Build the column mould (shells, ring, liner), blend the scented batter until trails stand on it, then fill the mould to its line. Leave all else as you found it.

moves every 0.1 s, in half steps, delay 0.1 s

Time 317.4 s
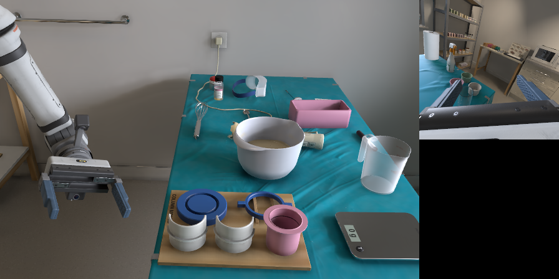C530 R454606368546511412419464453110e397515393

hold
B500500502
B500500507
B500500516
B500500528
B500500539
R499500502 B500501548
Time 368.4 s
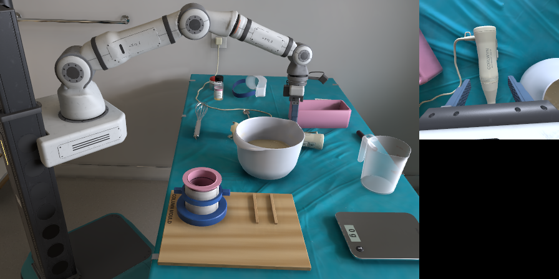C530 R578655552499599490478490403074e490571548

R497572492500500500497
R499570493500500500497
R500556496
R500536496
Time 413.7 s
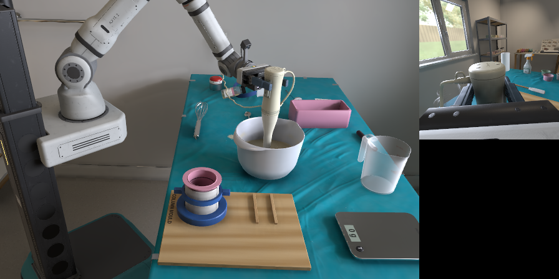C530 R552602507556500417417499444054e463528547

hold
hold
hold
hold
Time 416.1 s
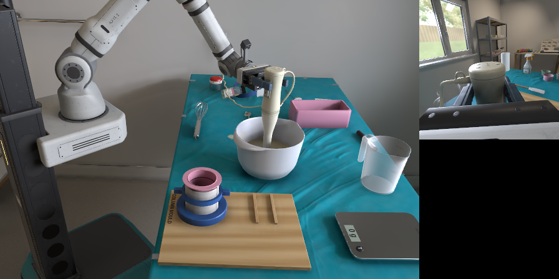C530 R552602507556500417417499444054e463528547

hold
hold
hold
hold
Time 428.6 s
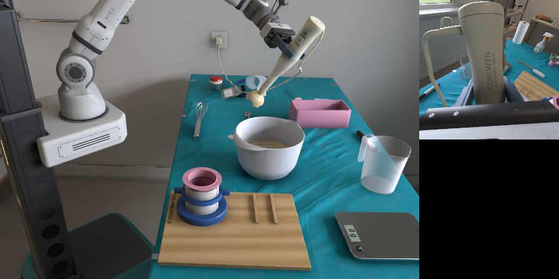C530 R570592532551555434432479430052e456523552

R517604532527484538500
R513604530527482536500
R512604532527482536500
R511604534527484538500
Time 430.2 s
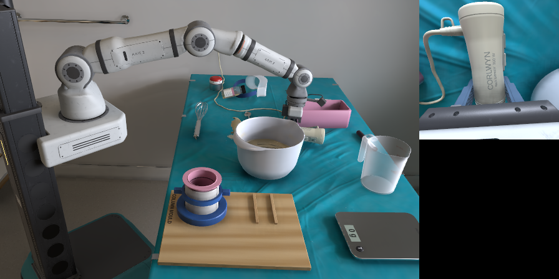C530 R578672551497599490479490403052e493580548

R498510499
R498504499
hold
hold
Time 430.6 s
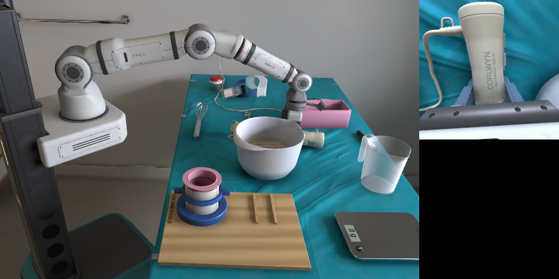C530 R578674551498599490479490403052e493581548

hold
hold
hold
R498492499
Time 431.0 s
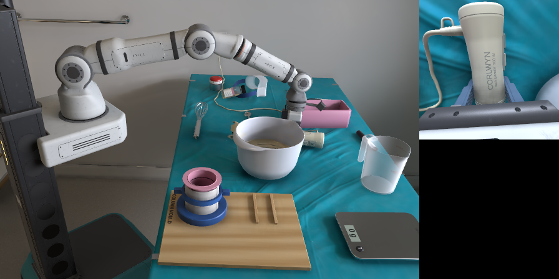C530 R578674551497599490479490403052e493581548

hold
hold
hold
hold
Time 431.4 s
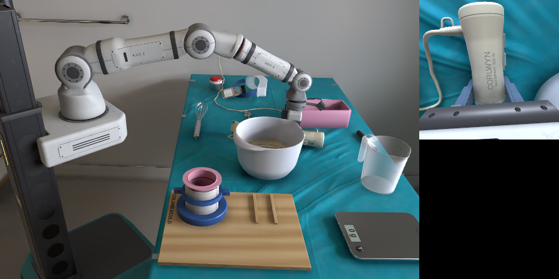C530 R578674550497599490479490403052e493581548

R500500500502500501522
hold
hold
R497498501
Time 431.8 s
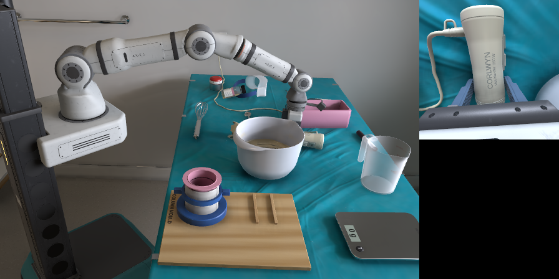C530 R578674550497600491479490403069e493581547

hold
hold
hold
hold
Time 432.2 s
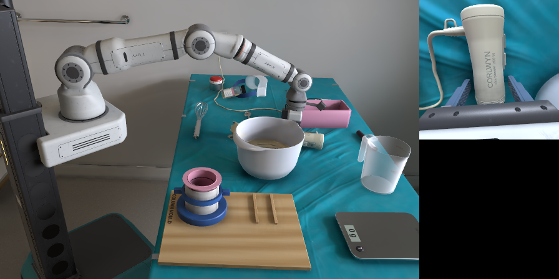C530 R578674551497600491479490403074e493581547

hold
hold
hold
R500500500
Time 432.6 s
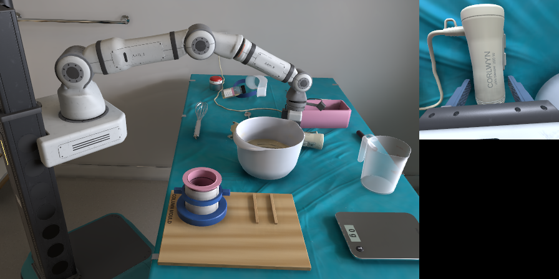C530 R578674551497600491479490403074e493581547

hold
hold
hold
hold
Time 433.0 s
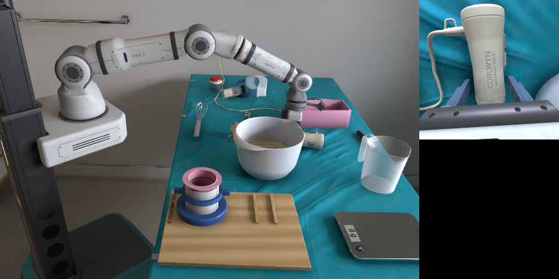C530 R578674551497600491479490403074e493581547

hold
hold
hold
hold
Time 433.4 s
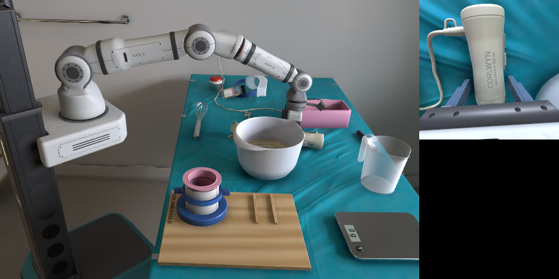C530 R578674551497600491479490403074e493581547

hold
hold
hold
hold
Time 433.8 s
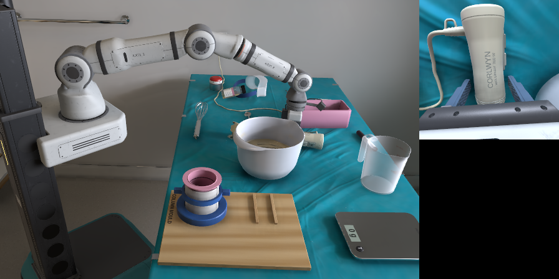C530 R578674551497600491479490403074e493581547

hold
hold
hold
hold
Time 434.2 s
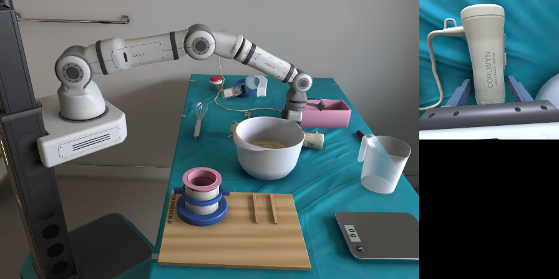C530 R578674551497600491479490403074e493581547

hold
hold
hold
hold
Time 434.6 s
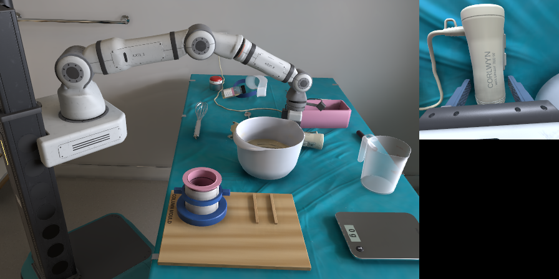C530 R578674551497600491479490403074e493581547

hold
hold
hold
hold
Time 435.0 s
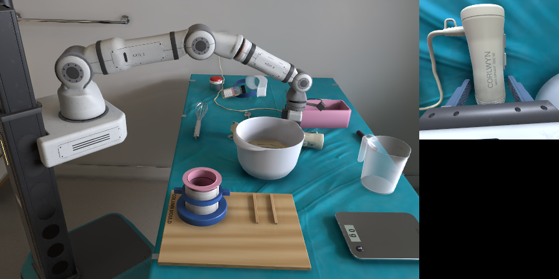C530 R578674551497600491479490403074e493581547

hold
hold
hold
hold
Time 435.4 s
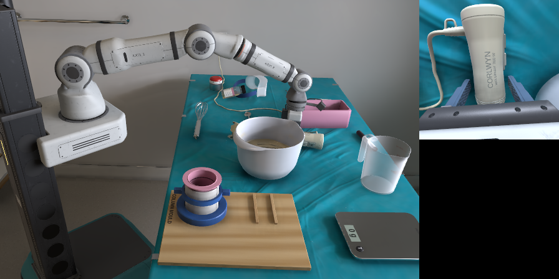C530 R578674551497600491479490403074e493581547

hold
hold
hold
hold
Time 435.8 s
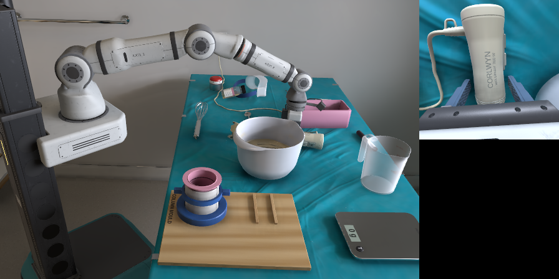C530 R578674551497600491479490403074e493581547

hold
hold
hold
hold
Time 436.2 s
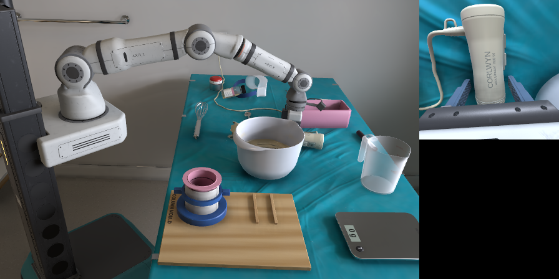C530 R578674551497600491479490403074e493581547

hold
hold
hold
hold
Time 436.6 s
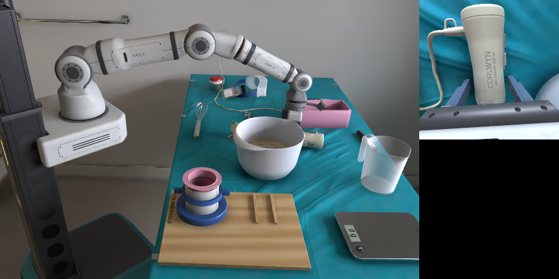C530 R578674551497600491479490403074e493581547

hold
hold
hold
hold
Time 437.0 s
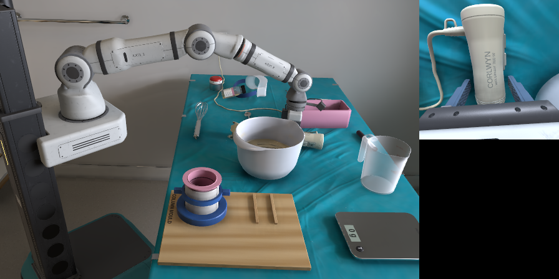C530 R578674551497600491479490403074e493581547

hold
hold
hold
hold
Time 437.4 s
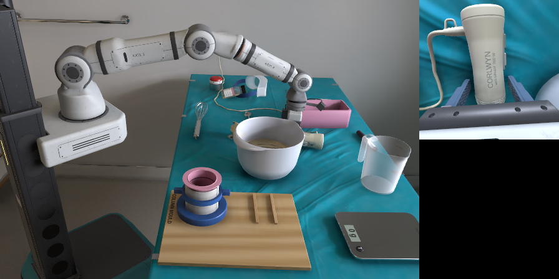C530 R578674551497600491479490403074e493581547

hold
hold
hold
hold
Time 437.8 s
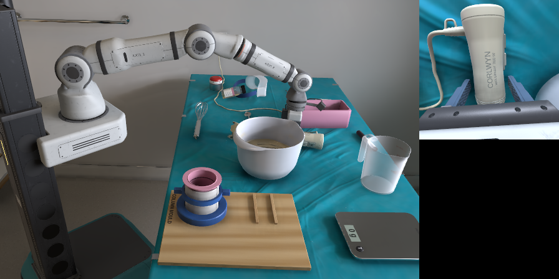C530 R578674551497600491479490403074e493581547

R500486500
R501470503
R500440504500504500500
R498420504501512498500
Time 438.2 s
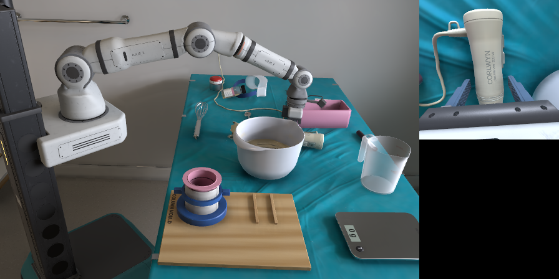C530 R578668551497600491478490403074e492578548

R495414498506528496500
R489424491509544495497
R485426485512560492500
R482424486515570491500
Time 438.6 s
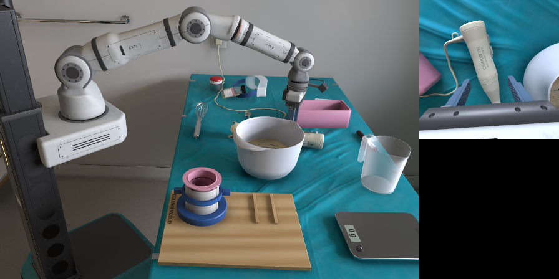C530 R576651550499600497450497414071e488564545

R481420483517574492500
R481422478517576492497
R480430476516578494500
R474440471515578496500
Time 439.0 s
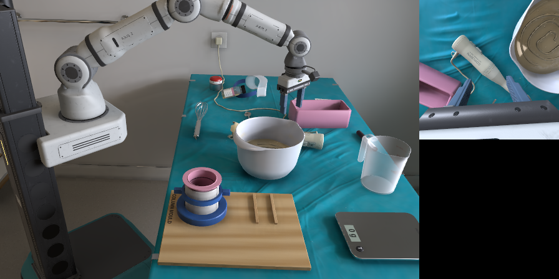C530 R572635545507599508412510453068e480547539

R469458466515576500500
R464470462516576503497
R461484456516578507500
R456496452516578509500
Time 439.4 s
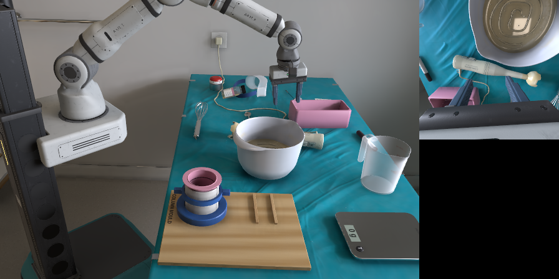C530 R565628537511598515401510509065e472537534

R453506448517576512500
R453508448518576513497
R453510448518576513500
R453510448516576514500
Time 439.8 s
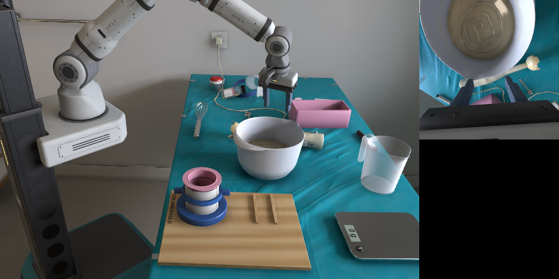C530 R556630526513597521421498561062e465531527

R451510447518576514500
R454508446518576513497
R454510446517576512500
R454508446517576512500
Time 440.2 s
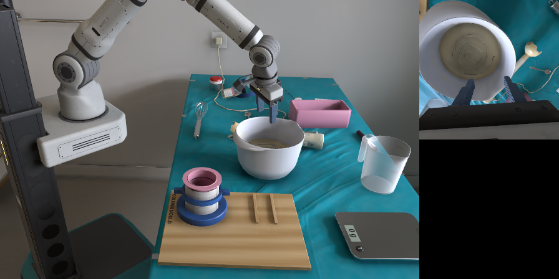C530 R546632515517595525466482592059e459526521

R454510446518576513500
R455508445518576513497
R454510446516576514500
R456508447517574512500
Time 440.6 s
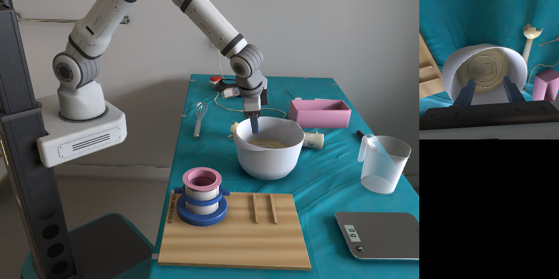C530 R536634503523594527522469592056e453523515

R459508451517568512500
R463508455515562511500
R470506465511552509500
R476506471508540506497
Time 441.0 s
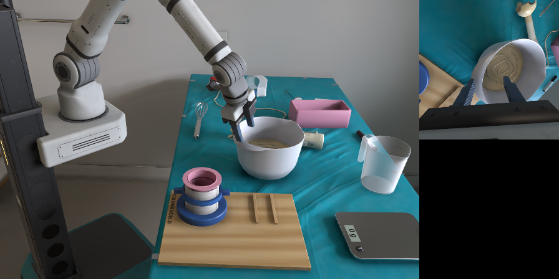C530 R528636494528593525562463569056e448521511

R485504480505526504497
R491502487503516503497
R496500494502506501497
R498500499500502500497
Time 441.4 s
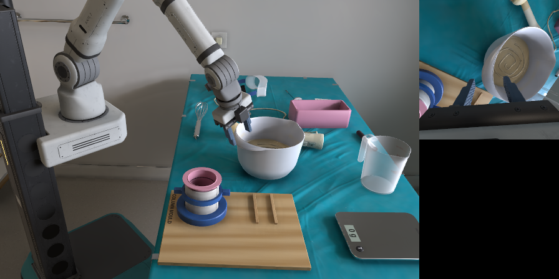C530 R526636490529593524572462559056e447520510

R500500500500500500497
hold
hold
hold
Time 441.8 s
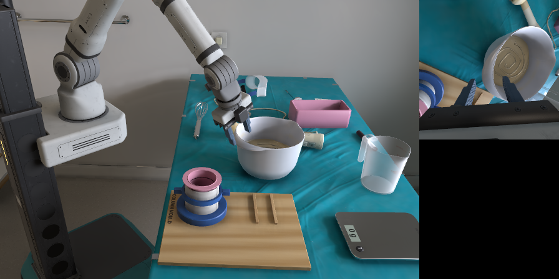C530 R526636490529593524572462558053e447520510

R504512502
R510526502498502499497
R515544507
R517554510499502502500
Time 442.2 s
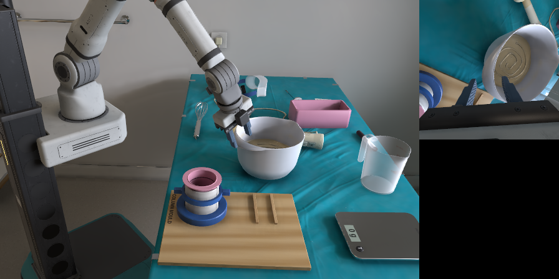C530 R528641491530593523572462558050e450523509

R518556513
R520554513
R518554514
R516552514
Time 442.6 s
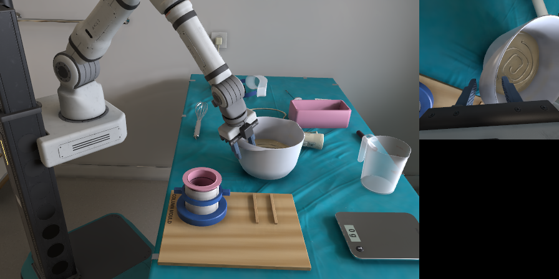C530 R532653494529593523573463558050e458530508

R513544510
R510530507
R505516504
hold
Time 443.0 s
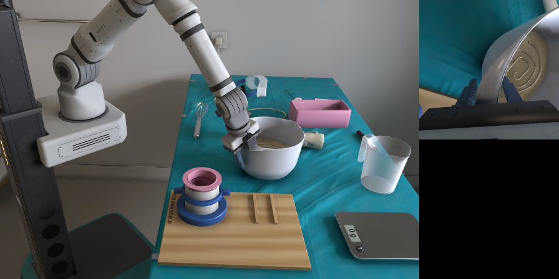C530 R534660496529593523573463558050e462534507

R500500500
R500498500501500498460
R500500500501500498460
R500500500500500500460
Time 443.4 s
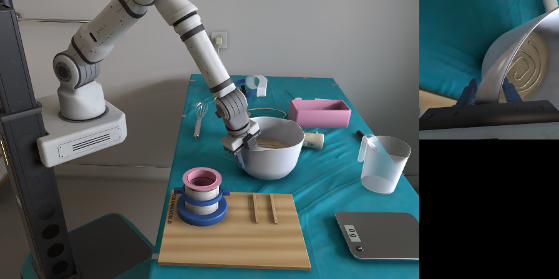C530 R534660496529593523572462558040e462534507

R500500500500500500461
hold
hold
hold
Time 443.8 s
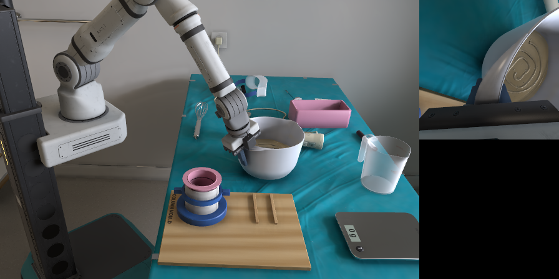C530 R534660496529593523573463558024e462534507

hold
R502496501499500502500
R504490502496500505500
R506480505491500509500
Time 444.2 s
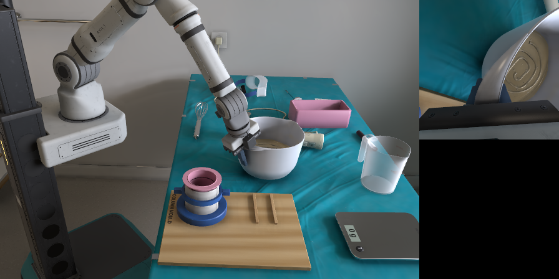C530 R534660496528594522573465558024e462534508

R510470507490500513500
R508452506491500511500
R501436503491502509500
R476424494496506505500
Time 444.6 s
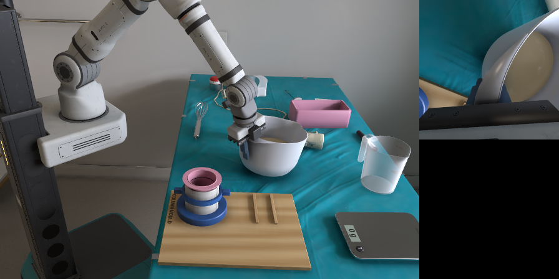C530 R534653496515598512577481560024e462531513

R449412486505512498500
R427418476506516496500
R421432471503520499500
R419444475502520501500
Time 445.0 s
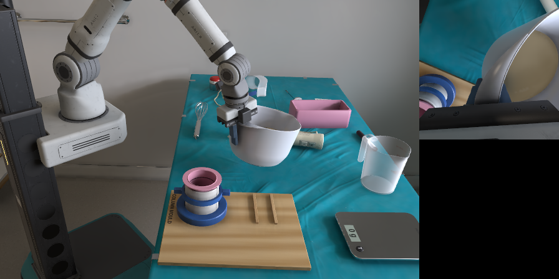C530 R521639492512599509584485552024e449520515

R419444475504518500500
R417440474504518500500
R417438474503520499500
R420440473500520500500
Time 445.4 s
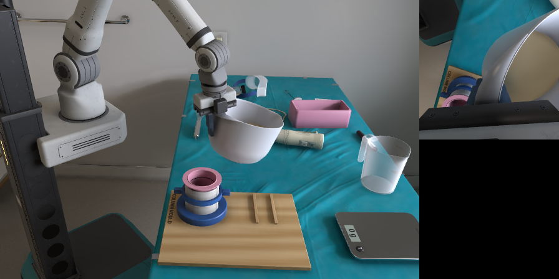C530 R504629486507600506591491540024e435512517

R419440475503518499500
R417440474503518499500
R420440473501520498500
R420440473500520500500
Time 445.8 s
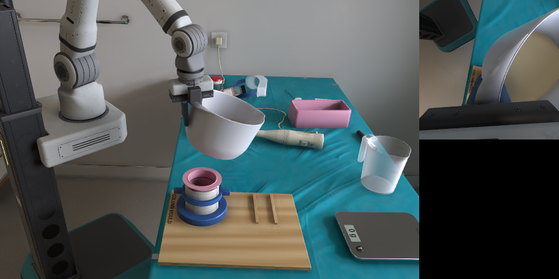C530 R486619480502600504596497526024e422506520

R420440473500518500500
R418442472500518500500
R416446473498520499500
R414458472498522499500
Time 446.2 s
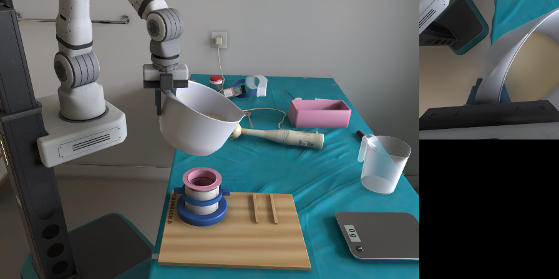C530 R469609474496600503599504513024e410503525

R412472471497522501500
R412496471499524502500
R416518473499524502500
R427538476499522502500
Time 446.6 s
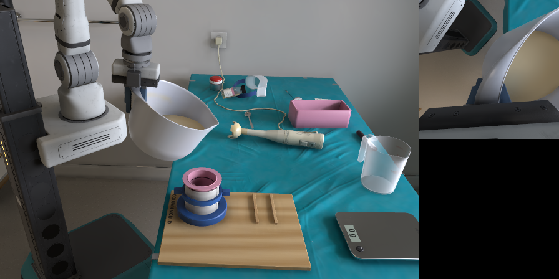C530 R450609468489599502599511495024e405502527

R444546479497518501500
R458544486498514499500
R472536490498510495500
R483522494499506493500
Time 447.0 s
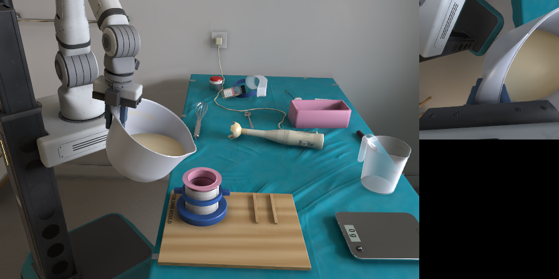C530 R440620464484599502597516483024e407503522

R491510496499504493500
R499500497
R503494499
hold
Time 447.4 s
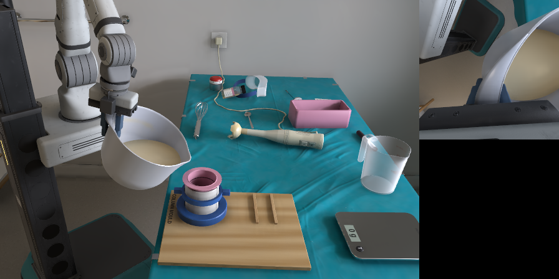C530 R438623464484599503597517482024e408503520

R502490501498500490500
R502490501499500488500
R502490501499500488500
R502492501498500490500
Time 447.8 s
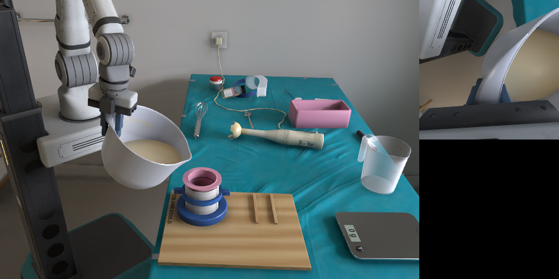C530 R438622464486599503597514482024e407503521

hold
hold
hold
R503490499498500490500
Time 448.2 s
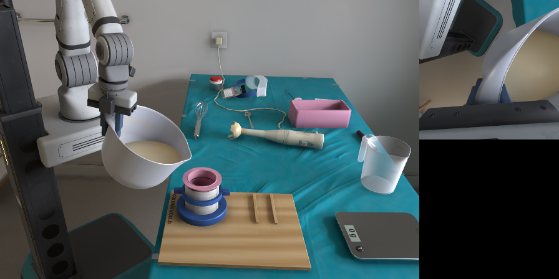C530 R438622464486599502597514482024e407503521

hold
R507488499498502495500
R512486499500502500500
R517484497502500501500
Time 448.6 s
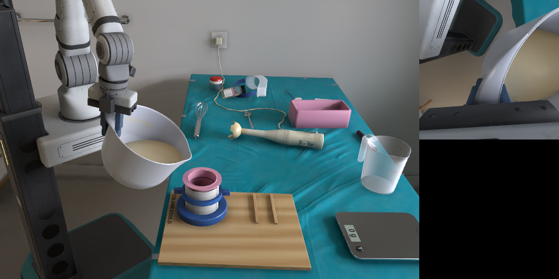C530 R439622463484599502597516481024e408503520

R517482497502500501500
R517482497501502503500
R517480497498502504500
R519482497501500503500
